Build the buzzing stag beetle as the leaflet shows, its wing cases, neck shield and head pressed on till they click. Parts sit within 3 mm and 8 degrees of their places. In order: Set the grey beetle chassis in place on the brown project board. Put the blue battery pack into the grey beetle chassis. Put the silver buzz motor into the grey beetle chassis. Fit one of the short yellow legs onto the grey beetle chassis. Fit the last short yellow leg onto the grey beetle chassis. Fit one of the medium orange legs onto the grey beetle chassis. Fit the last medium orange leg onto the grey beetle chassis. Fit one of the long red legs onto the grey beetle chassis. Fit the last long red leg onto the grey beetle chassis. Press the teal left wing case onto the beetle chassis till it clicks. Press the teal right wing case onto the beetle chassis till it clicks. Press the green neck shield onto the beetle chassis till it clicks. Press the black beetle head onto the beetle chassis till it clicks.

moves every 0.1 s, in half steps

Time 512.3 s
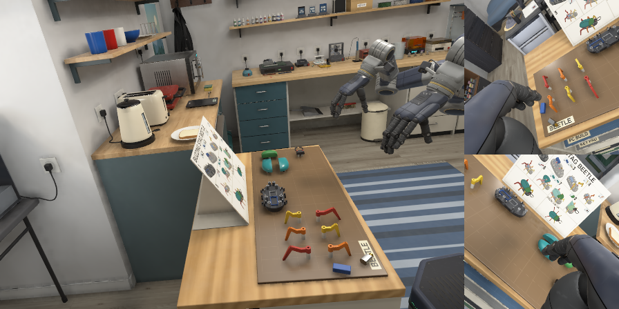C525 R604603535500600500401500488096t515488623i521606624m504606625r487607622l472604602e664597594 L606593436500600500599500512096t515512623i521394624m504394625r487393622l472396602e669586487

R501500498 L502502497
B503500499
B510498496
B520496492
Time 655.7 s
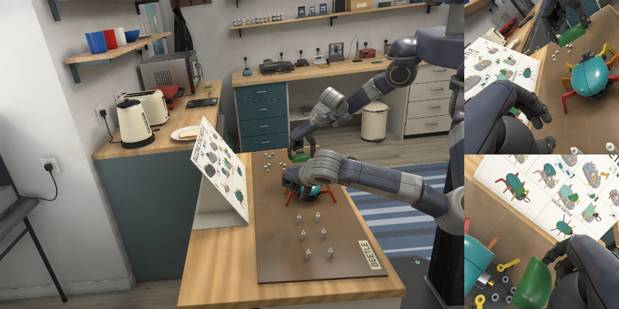C525 R554637517499600500400499503043t515508624i515587625m506545562r490543556l478542551e607622582 L539636455492597525530526408016t515469624i523438625m506438625r490460566l479461560e616617391

R509552451e491512470
R502548471
R501534483
R500520490
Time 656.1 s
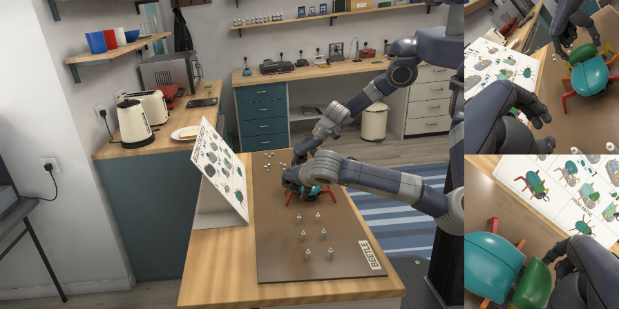C525 R554646509500600500400500503043t515508624i515587625m506545562r490543556l478542551e607625577 L539636455492597525530526408016t515469624i523438625m506438625r490460566l479461560e616617391

hold
hold
hold
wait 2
R502502504
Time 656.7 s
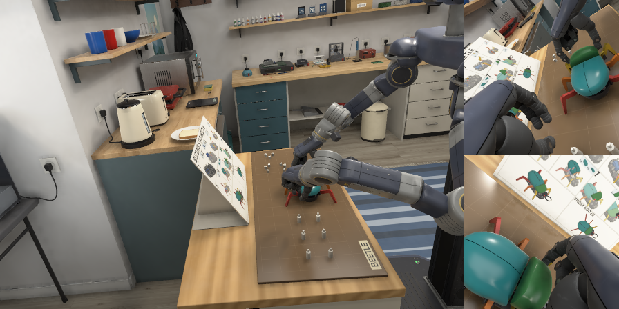C525 R554647508500600500400500503043t515508624i515587625m506545562r490543556l478542551e607626576 L539636455492597525530526408016t515469624i523438625m506438625r490460566l479461560e616617391

hold
hold
R502502501
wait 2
R503506500500502500500
R503510500502502501500t504541491
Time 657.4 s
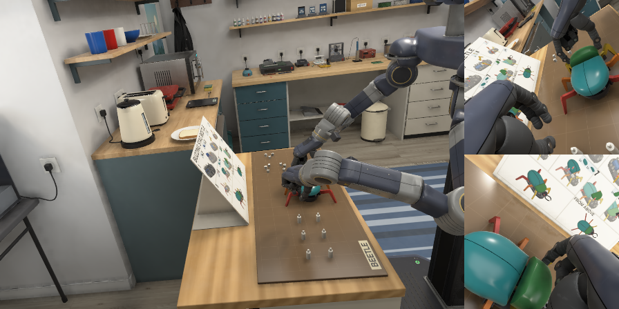C525 R554648508500600500400500504043t515508624i515587625m506545562r490543556l478542551e608626576 L539636455492597525530526408016t515469624i523438625m506438625r490460566l479461560e616617391

R503510500502502501500
R503510500
hold
hold
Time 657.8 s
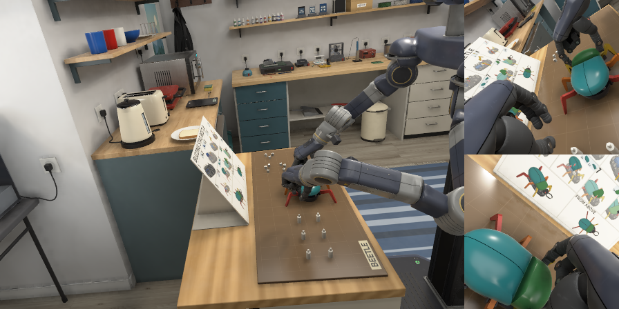C525 R554650508499600501400499505043t515508624i515587625m506545562r490543556l478542551e608627576 L539636455492597525530526408016t515469624i523438625m506438625r490460566l479461560e616617391

hold
R500506503
R500510503
R502516501
